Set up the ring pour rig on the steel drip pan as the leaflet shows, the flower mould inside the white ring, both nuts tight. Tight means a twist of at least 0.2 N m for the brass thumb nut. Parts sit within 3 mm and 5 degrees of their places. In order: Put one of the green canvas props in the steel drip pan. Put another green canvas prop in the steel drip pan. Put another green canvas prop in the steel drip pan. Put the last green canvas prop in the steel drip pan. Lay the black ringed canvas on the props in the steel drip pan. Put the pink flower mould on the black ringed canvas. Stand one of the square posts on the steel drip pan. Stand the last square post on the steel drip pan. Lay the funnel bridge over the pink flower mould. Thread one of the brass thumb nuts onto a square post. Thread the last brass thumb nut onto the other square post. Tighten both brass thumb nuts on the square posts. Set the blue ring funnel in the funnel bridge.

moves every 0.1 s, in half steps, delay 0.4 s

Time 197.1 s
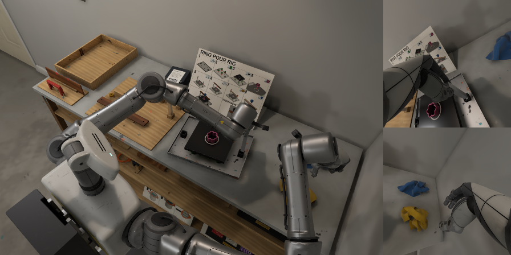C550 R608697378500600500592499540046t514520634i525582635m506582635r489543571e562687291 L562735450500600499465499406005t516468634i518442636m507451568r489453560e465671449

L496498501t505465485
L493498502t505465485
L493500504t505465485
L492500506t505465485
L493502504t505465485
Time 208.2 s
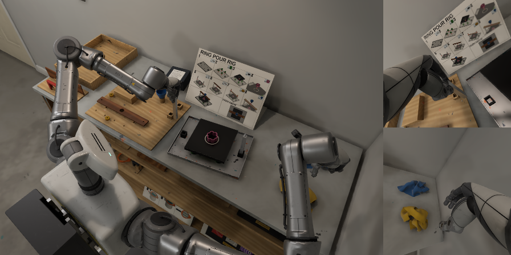C550 R608697378500600500592499540046t514520634i525582635m506582635r489543571e562687291 L483732495501600500455500411002t516463634i517437635m507452568r489454560e384662490

L497516497t504467485
Lt504467485
Lt504467485
Lt504467485
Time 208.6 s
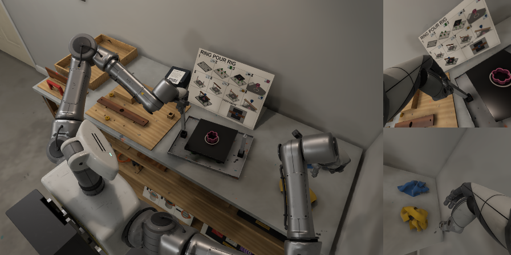C550 R609697378500600500592500540046t514520634i525582635m506582635r489543571e562687291 L492733479501600500463500407002t516463634i517437635m507452568r489454560e400658487

Lt504467485
L498498499t504467485
Lt504467485
L496500499502500499500t504467485
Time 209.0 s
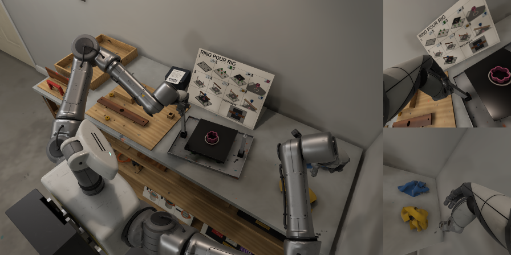C550 R608697379500600500592499540046t514520634i525582635m506582635r489543571e562687291 L492735479501600500463500407002t516463634i517437635m507452568r489454560e401659487

L496502499t504467485
L496508499t504467485
L496514499t504467485
L496518499t504467485
L498522499t504467485
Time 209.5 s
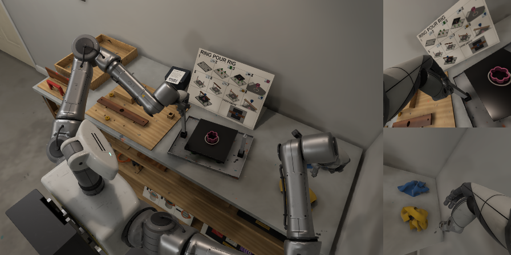C550 R608697379500600500592499540046t514520634i525582635m506582635r489543571e562687291 L492735479501600500463501407002t516463634i517437635m507452568r489454560e401659487

L498526499t504467485
L496530501t504467485
L496526501t504467485
L496520499t504467485
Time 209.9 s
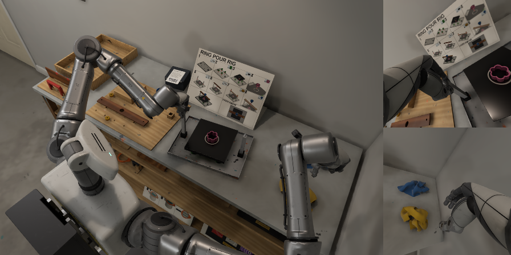C550 R608697378500600500592499540046t514520634i525582635m506582635r489543571e562687291 L492739479501600501463501407002t516463634i517437635m507452568r489454560e402661488

Lt504467485
Lt504467485
L498498499t504467485
Lt504466485
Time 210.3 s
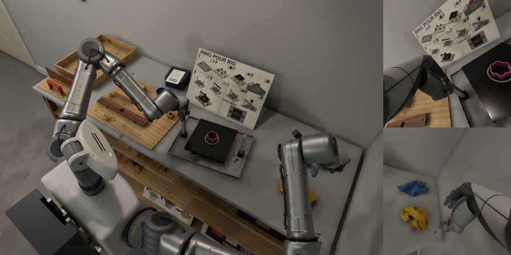C550 R608697379500600500592500540046t514520634i525582635m506582635r489543571e562687291 L492745479501600501463501407002t516463634i517438635m507452568r489454560e404664490

Lt503474490i505525489
L496498499t501491497i502509497
Lt500501500i500499500e505498497
hold
Lt500501500
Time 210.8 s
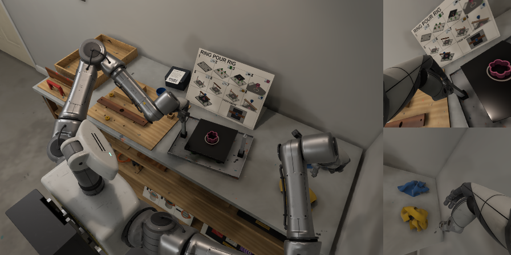C550 R608697378500600500592499540046t514520634i525582635m506582635r489543571e562687291 L492746479501600501463501407002t516463634i517437635m507452568r489454560e404665490

Li500500499
Lt500502500i500498500
Lt499506500i499493500m500500502r500501503
Lt498510500i499489500m500500505r500501506
Lt499508500i499491500m500501504r500501507
Li500495500m499501508r500501506
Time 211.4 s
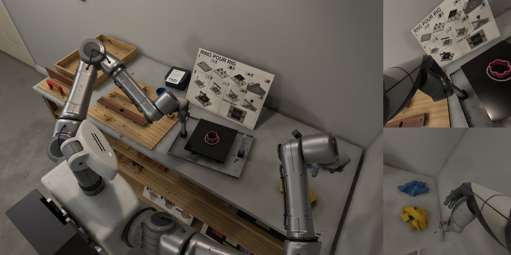C550 R608697378500600500592499540046t514520634i525582635m506582635r489543571e562687291 L492746479501600501463501407006t516466634i517435635m507452568r489454560e404665490

Lt500501500i500499500r500501505
L498496499m499500506r500502504
L496482499r500501503
L493468504t500502500i500498500m500500502
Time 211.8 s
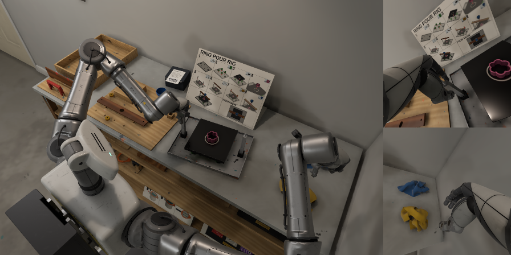C550 R608697378500600500592499540046t514520634i525582635m506582635r489543571e562687291 L492746479501600501463501407019t515474634i516425635m507452572r489455565e404665490

L473472521502502501500t499505500i500495500
L448484543500504500500t499508500i500492500m500500501e433498508
L431504559500506500500t499510500i500490500e413512514
L422516567500506500500t498511500i500489500e406526515
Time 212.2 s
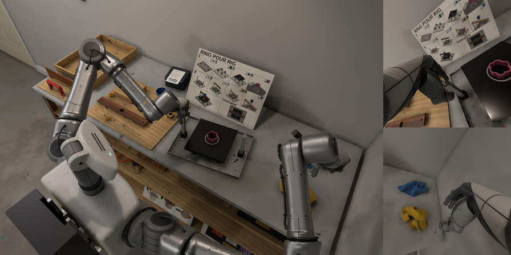C550 R608697379500600500592500540046t514520634i525582635m506582635r489543571e562687291 L492745479501600501463501407020t514475634i516424635m506453579r489457571e404664490

L420524567500504500500e405532512
L422524567500504500500e407530506
L419526564500506500500e407530498
L416526561500506500500
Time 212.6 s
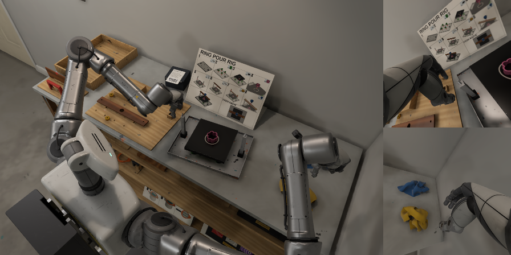C550 R608697378500600501592500540046t514520634i525582635m506582635r489543571e562687291 L483742487501600501460501408031t513482634i516416635m506453580r489457571e390664491

L412526554500506500500
L407526548500504500500
L405526541500504500500
L403526534500506500500
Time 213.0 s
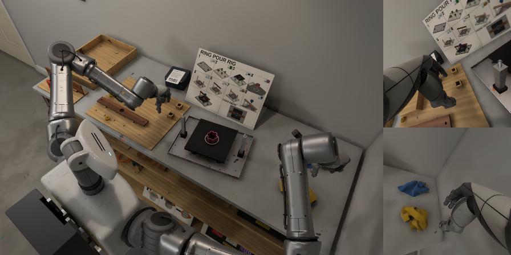C550 R608697379500600501592500540046t514520634i525582635m506582635r489543571e562687291 L466747502501600501456501410043t512490634i516408635m506453580r489457571e369670492

L401526526500506500500
L399528519500506500500
L400528515500506500500
L401528513499506502500
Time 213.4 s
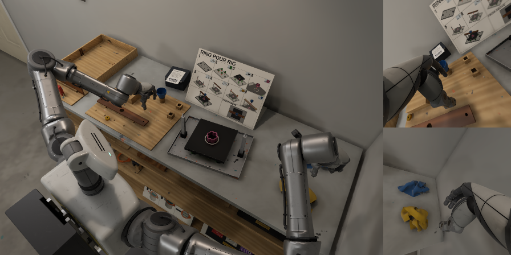C550 R608697379500600501592500540046t514520634i525582635m506582635r489543571e562687291 L446753512501600501453501412043t512490634i516408635m506453580r489457571e347677487

L405526512498504501500
L416522509498504499500
L446524505
L475526501
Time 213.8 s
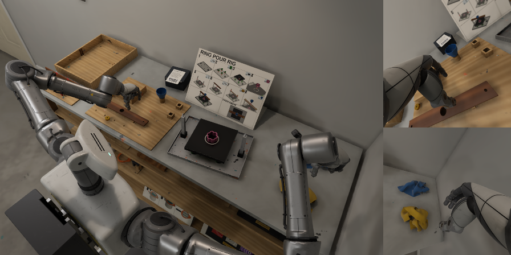C550 R608697379500600500592499540046t514520634i525582635m506582635r489543571e562687291 L425759517501600501448501414043t512490634i516408635m506453580r489457571e327682476

L494516500
hold
hold
L499498498
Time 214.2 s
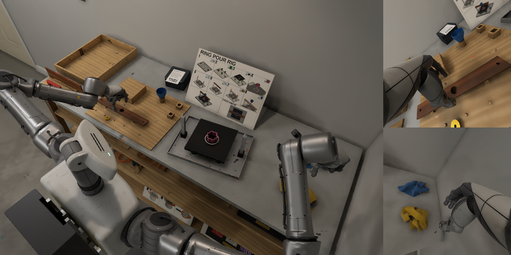C550 R608697379500600500592499540046t514520634i525582635m506582635r489543571e562687291 L408765519501600500446500416043t512490634i516408635m506453580r489457571e316683465

hold
hold
hold
hold
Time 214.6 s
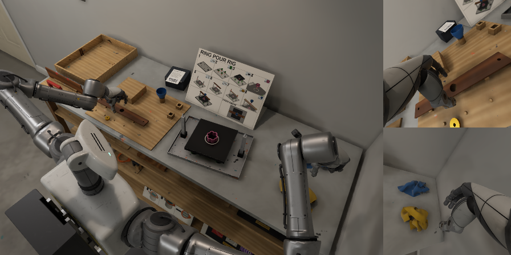C550 R608697379500600500592499540046t514520634i525582635m506582635r489543571e562687292 L407767519500600500446500416043t512490634i516408635m506453580r489457571e316684465

Li500499500m500500501
Lt499505500i502494501m500499512
Lt498512501i505490502m499490534
Lt497517500i507483500m499460550
Lt498515498i506489499m500443542
Li505491498m501451521
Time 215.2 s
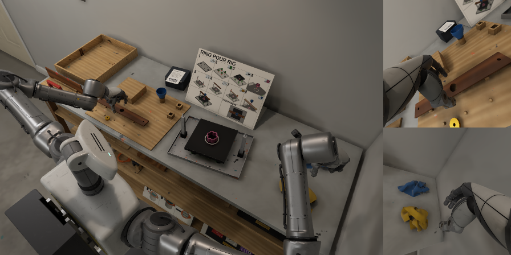C550 R608697379500600500592499540046t514520634i525582635m506582635r489543571e562687291 L407767519500600500446500416043t512490634i516408635m506453580r489457571e316684465

Lm501471503
Lm501485500
hold
hold
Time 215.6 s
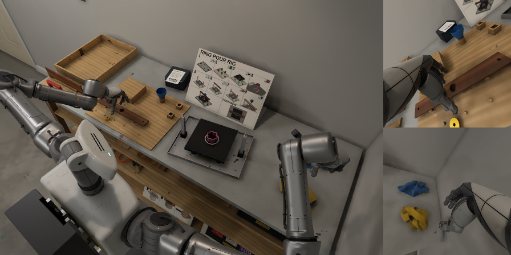C550 R608697379500600500592499540046t514520634i525582635m506582635r489543571e562687291 L407767519500600500446500416085t509507634i523392636m505420631r489457571e316684465

Lm500499500
L498506499
L501520498
L501530498t501493501i500504501m500503500
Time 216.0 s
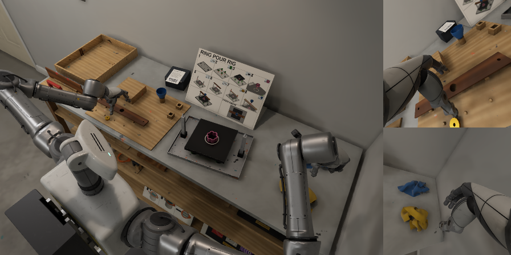C550 R608697379500600500592499540046t514520634i525582635m506582635r489543571e562687291 L407767519500600500446500416104t509510633i526388635m507388635r489457571e316684465

L500532500t502490501i500507501m500507500
L498526499t502488501i500510500m500509500
L499512498t502489501i500510500m500511500
L499502498502502501500t502489500i500510499m500511500
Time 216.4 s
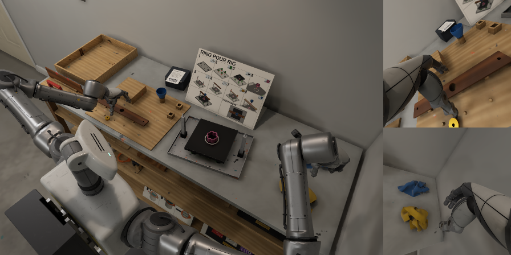C550 R608697379500600500592499540046t514520634i525582635m506582635r489543571e562687291 L407769519500600500446500416104t509510633i526388635m507387635r489457571e317684466

L499498498t502489500i500510500m500511500
L499498498500500500500t501495500i500504500m500505500
Lt501496500i500504500m500505500
Lt501497500i500505500m500505500
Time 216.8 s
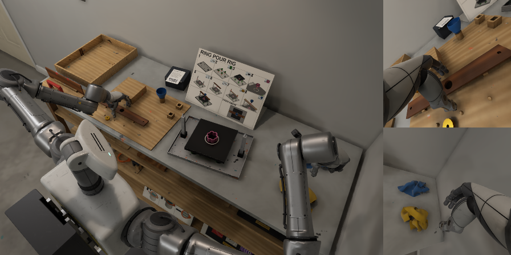C550 R608697379500600500592499540046t514520634i525582635m506582635r489543571e562687291 L407775519500600500446500416083t511497634i526399636m507397636r489457571e319685469

Li500504500
Lt501497500i500505500m500505500
Lt501496500i500505500m500505500
Li500505500m500505500
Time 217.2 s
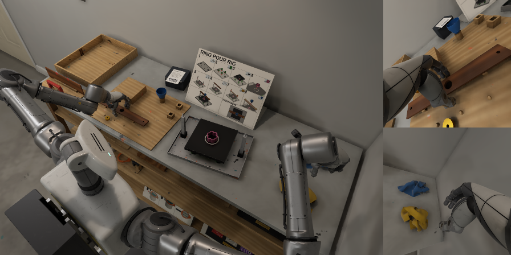C550 R608697379500600500592499540046t514520634i525582635m506582635r489543571e562687291 L407775519500600500445500416066t512488634i526407636m507407636r489457571e319685469

Lt501496500i500505500m500505500
Lt501497500i500505500m500505500
Lt501497500i500505500m500505500
Lt501497500i500505500m500506500
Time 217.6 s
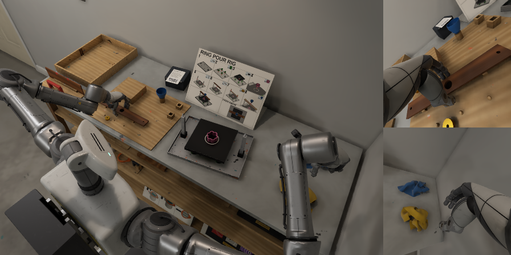C550 R608697379500600500592499540046t514520634i525582635m506582635r489543571e562687291 L407775519500600500445500416055t513484634i526413635m507413636r489457571e319685469

Lt501497500i500505500m500506500
Lt500501500i500506500m500501500
Lt500495500i500503500m500503499
Lt501481496i499508498m500509497r500500497
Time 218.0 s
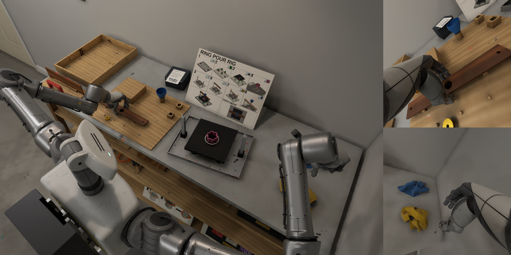C550 R608697379500600500592499540046t514520634i525582635m506582635r489543571e562687291 L407775519500600500445500416045t514480634i526419636m507419636r489457571e319685469

Lt503467491i498513496m500515494
L498492499t504464489i498516495m499516494r500500497
L500476500t504464488i498518495m499518493r500500497
L501464498t503465489r500500497
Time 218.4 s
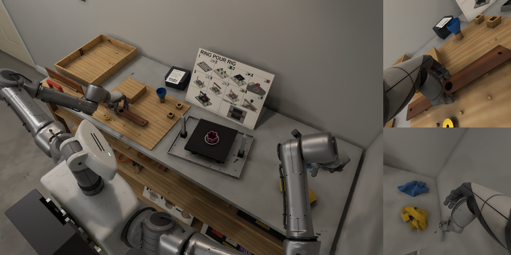C550 R608697379500600500592499540046t514520634i525582635m506582635r489543571e562687291 L407775519500600500445500416042t513481634i526423636m507422636r489457571e319685469

L499462498t503465489r500500497
L499472498t503465488r500500497
L498486499t503464488r500499497
Lt503465488r500499497
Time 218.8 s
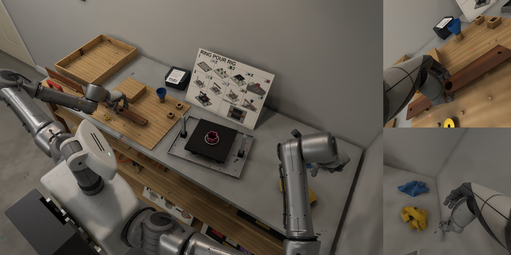C550 R608697379500600500592499540046t514520634i525582635m506582635r489543571e562687291 L407773519500600500445500416038t514477634i526423635m506423635r489456568e318684468

Lt503465488r500499497
Lt503465488r500499498
Lt503465489
Lt503465489r500498499
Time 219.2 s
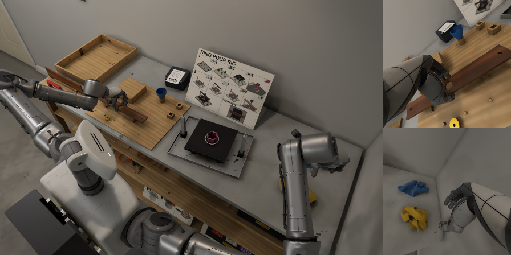C550 R608697379500600500592499540046t514520634i525582635m506582635r489543571e562687291 L407767519500600500445500416038t514477634i526424635m507423635r489456564e317684466

L507494498t503465489
L523488500t503465489
L548480501500498500500t503465488
L574474503500496500500t503465488e556488552
L593470502t503465488e576480561
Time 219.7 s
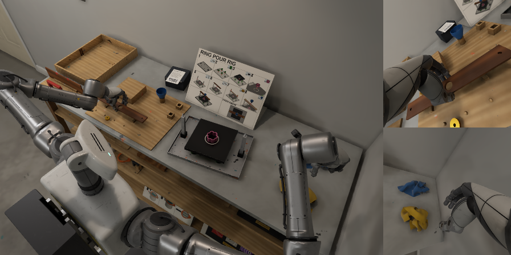C550 R608697379500600500592499540046t514520634i525582635m506582635r489543571e562687291 L407767519500600500446500416038t514477634i526424635m507423635r489454561e317684466

L603464503502496501500t503465489
L606466501t503465489
L606464501501496498500t503465489
L604464499t503465488m500518494
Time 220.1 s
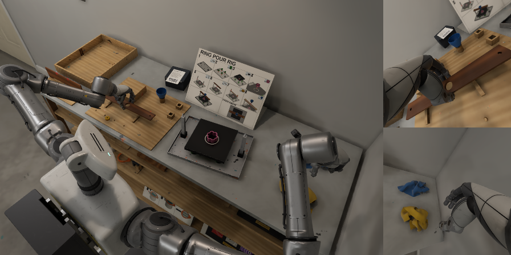C550 R608697379501600500592499540046t514520634i525582635m506582635r489543571e562687292 L420763520500600500447500415038t514477634i526424635m507423635r489453560e323683472

L603464496500496500500t503465488
L603464490t503465488e606472530
L604462480502496499500t503465488e606472522
L600462471502496499500t503465488e604476515
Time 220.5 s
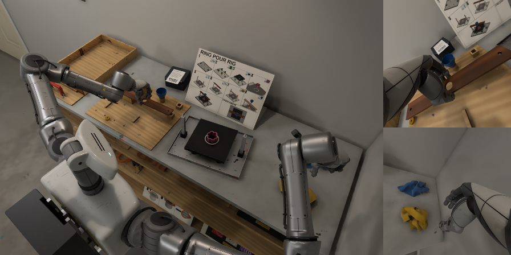C550 R608697379500600500592499540046t514520634i525582635m506582635r489543571e562687291 L443756521500600500450500414038t514477634i526424635m507423635r489453560e342678485

L596464463t503465488e602476509
L592464454500496500500t503465488e601476502
L588464446t503465488e599476495
L584464439501496498500t503465488e595476490
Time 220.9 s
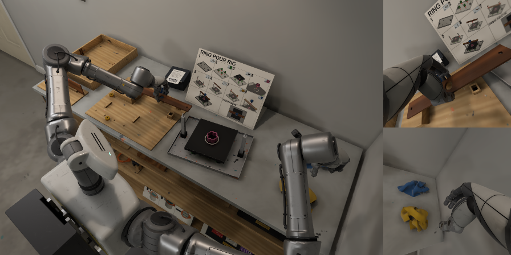C550 R608697379500600500592499540046t514520634i525582635m506582635r489543571e562687291 L466749518500600500452500412038t514477634i526424635m508423635r489453560e364672492

L578464431t503465488e590476484
L574466425501496498500t503465488e590476478
L571468421t503465488e587476473
L568466417500498500500t503465488e587476467
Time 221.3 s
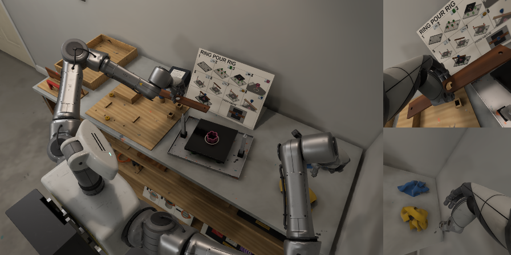C550 R608697379500600500592499540046t514520634i525582635m506582635r489543571e562687291 L487741508500600499455499411038t514477634i526424635m508423635r489453560e386667492

L565468419500496500500t503465488e586478462
L566468417t503465488e585480458
L566468417501498498500t503465488e584482454
L562476422501498498500t503465488
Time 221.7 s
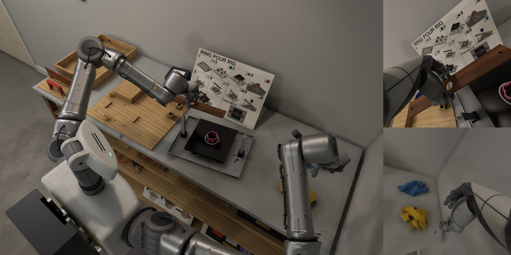C550 R608697378500600500592499540046t514520634i525582635m506582635r489543571e562687291 L504734492500600500457500410038t514477634i526424635m508423635r489453560e404661488

L553496430500496500500t503465488
L540516447t503465488
L518528474t503465488
L502526494t503465488
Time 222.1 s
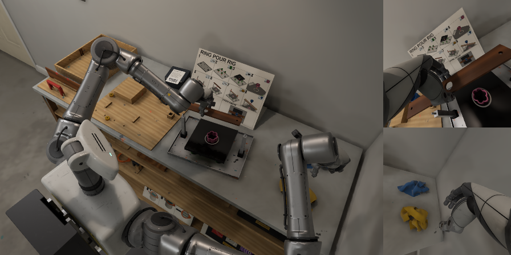C550 R608697378500600500592499540046t514520634i525582635m506582635r489543571e562687291 L519728474501600500459500409038t514477634i526424635m508423635r489453560e422656479

L496514501t503465488
Lt503465488
L497498497t503465488
Lt503465488
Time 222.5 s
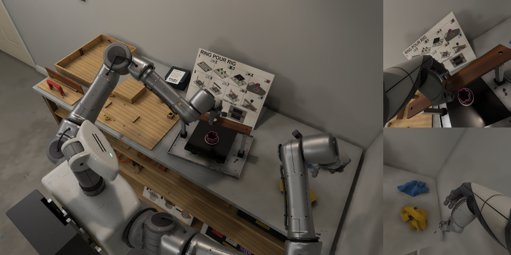C550 R609697378500600500592500540046t514520634i525582635m506582635r489543571e562687291 L527732465500600500461500408038t514477634i526424635m508423635r489453560e434657473

Lt503465488
Lt503465488
Lt503465488
Lt503465488m498518493
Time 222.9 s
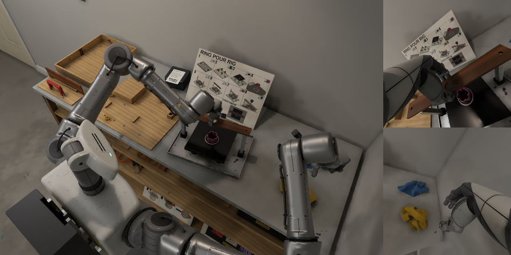C550 R608697378500600500592499540046t514520634i525582635m506582635r489543571e562687291 L527733465500600500460500408038t514477634i526424635m508423635r489453560e435658473

L496496501t503465488
Lt504465488
Lt504465489m499518494
L496498499t503465489
Lt503465489
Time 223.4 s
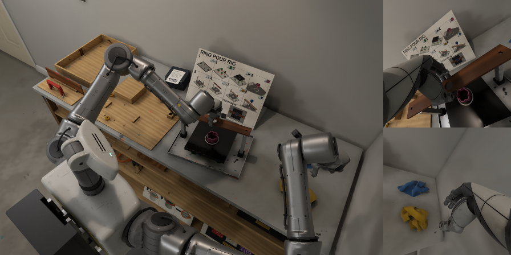C550 R608697379500600500592499540046t514520634i525582635m506582635r489543571e562687291 L527733465500600500460500408038t514477634i526424635m508423635r489453560e435658473

Lt503465488
L494500498502500501500t503465488
L494502498t503465488
L494504498502498501500t503465488
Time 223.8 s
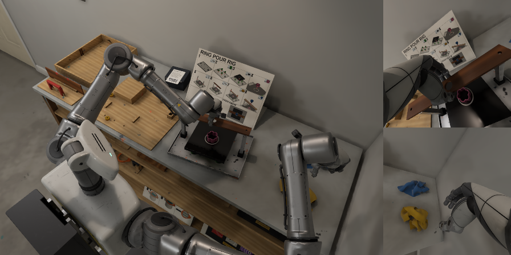C550 R608697378500600500592499540046t514520634i525582635m506582635r489543571e562687291 L526733465500600500460500408038t514477634i526423635m506423635r489453560e434658473

L496508499t503465488
L496510499t503465488e507504498
L496512501t503465488e506504500
L496508499t503465488
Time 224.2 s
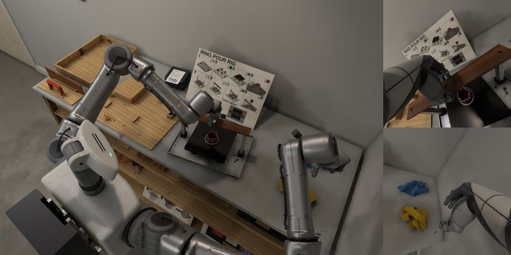C550 R608697378500600500592499540046t514520634i525582635m506582635r489543571e562687291 L526734465500600501460501408038t514477634i526423635m506423635r489453560e435658473

L498506499t503465488
L498504499t503465488
Lt503465488
Lt503465488
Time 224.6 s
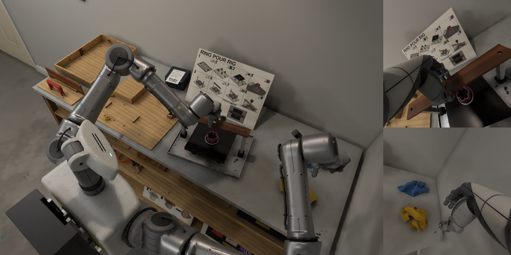C550 R608697379500600500592500540046t514520634i525582635m506582635r489543571e562687291 L526736465500600501461501408038t514477634i526423635m506423636r489453560e436658473

Lt503465488
Lt503465488
Lt503465488
Lt503465488
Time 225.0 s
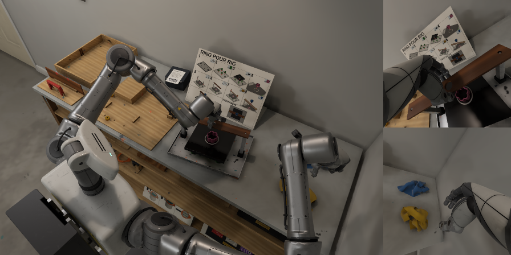C550 R608697378500600500592499540046t514520634i525582635m506582635r489543571e562687291 L526738465500600501461501408038t514477634i526423635m506423636r489453560e436659473

L496502501t503465488
L496508501t503465488
L496510499t503465488
L496512499t503465488
L496510499t503465488
L498508499t502465488
Lt502465488
Lt502465488
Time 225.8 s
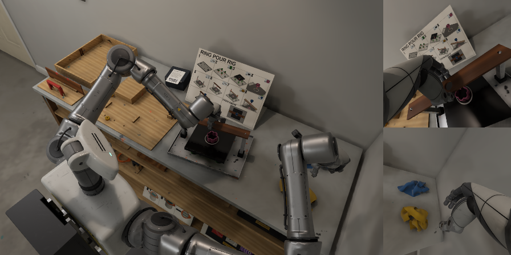C550 R608697378500600500592499540046t514520634i525582635m506582635r489543571e562687291 L526739465500600501461501408038t514477634i526423635m506423636r489453560e436660474

L496500499t502465488
Lt502465488
Lt501471492i499514497m500515495
Lt500489498i499506499m500506499
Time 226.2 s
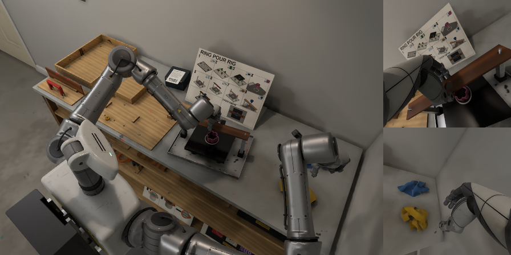C550 R608697378500600500592499540046t514520634i525582635m506582635r489543571e562687291 L526741465500600501461501408038t514477634i526423635m506423635r489453560e437661474

Lt500501500i500499500m499500500
Lm499499500
Li500499500m500499500
Lt500500499i500499500m500499500
Lt500502500i500498500m500498500
Lt499505500i500493500m500494500r500501503
Lt499507500i500491500m501491499r500502506
Lt499504500i500494500m501494499r500503507
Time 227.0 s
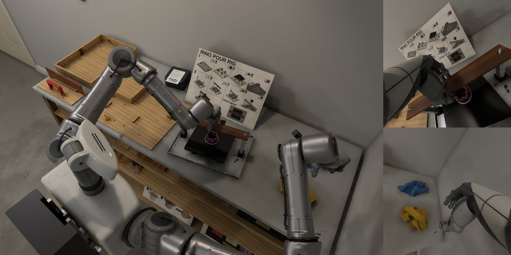C550 R608697378500600500592500540046t514520634i525582635m506582635r489543571e562687291 L526741465500600501461501408042t514480634i526422635m506421636r489453560e437661474

Lr500502507
Lr500501505
L498496501
L496482501r500500502
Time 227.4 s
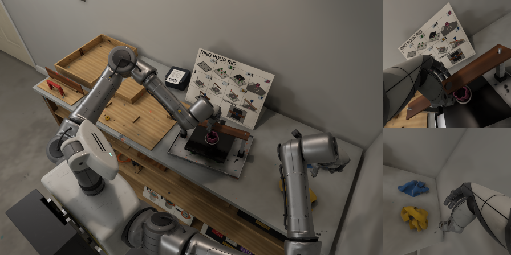C550 R608697378500600500592499540046t514520634i525582635m506582635r489543571e562687291 L526741464500600501461501408055t513485634i526414636m507414635r489455564e437661474

L496464501t500499500
L488440505
L476424512t500498500i500501500m500501500e464462496
L448438529501498498500t501495500i500505500m500504500e443464509
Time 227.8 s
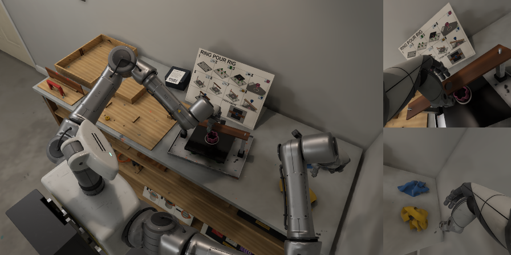C550 R608697378500600500592499540046t514520634i525582635m506582635r489543571e562687291 L526741465500600501461501408056t513486634i526413636m507413635r489456570e437661474

L425466545m500505500e426480526
L411494556499496502500t501496500i500505500e421496537
L409512557499496502500t501497500i500504500m500504500e422508540
L411520557500496500500t500499500i500502500m500501500e418514539
